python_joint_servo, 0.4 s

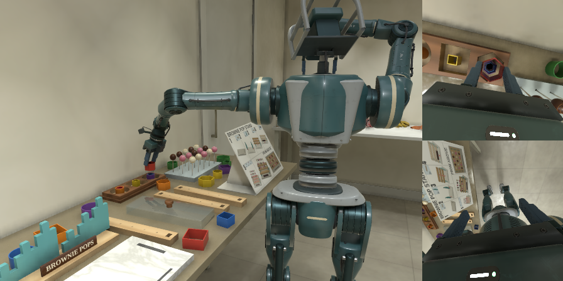R joints 141 15 -90 94 -39 98 -97, 288 2 501, 0 0 -100, 0 -100 0, 110. L joints 83 114 -109 83 -104 51 54, 178 762 102, 9 37 -93, 97 -23 0, 46. Torso joints 477. Base. Camera -1171 66 527, 94 27 -21, 27 -96 -2
right.servo_j([2.467, 0.258, -1.571, 1.639, -0.684, 1.717, -1.691])
right.gripper.move(0.110)
left.servo_j([1.453, 1.988, -1.907, 1.446, -1.810, 0.882, 0.950])
left.gripper.move(0.046)
torso.move(0.477)
base.move(0.000, 0.000, 0.000)

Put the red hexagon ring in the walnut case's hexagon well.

right.servo_j([2.467, 0.258, -1.571, 1.640, -0.684, 1.717, -1.690])
left.servo_j([1.449, 1.970, -1.947, 1.430, -1.806, 0.840, 0.964])
left.gripper.move(0.042)
